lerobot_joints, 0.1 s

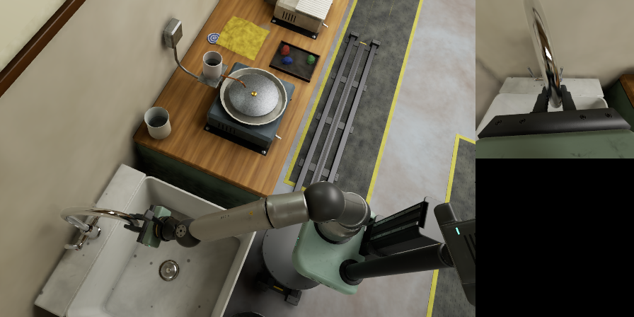R joints -39 29 -7 94 -83 20 -80, 674 328 1094, 84 11 -53, 13 -99 0, 23. Torso joints 514. Base. Camera 378 434 2116, 8 -39 -92, -92 -39 9
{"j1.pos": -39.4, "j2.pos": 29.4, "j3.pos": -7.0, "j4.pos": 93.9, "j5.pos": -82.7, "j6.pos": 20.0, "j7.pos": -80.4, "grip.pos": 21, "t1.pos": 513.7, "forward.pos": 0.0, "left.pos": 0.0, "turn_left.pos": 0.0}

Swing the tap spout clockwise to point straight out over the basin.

{"j1.pos": -41.0, "j2.pos": 31.5, "j3.pos": -4.8, "j4.pos": 90.3, "j5.pos": -78.7, "j6.pos": 23.9, "j7.pos": -83.3, "grip.pos": 15, "t1.pos": 513.8, "forward.pos": 0.0, "left.pos": 0.2, "turn_left.pos": 0.0}
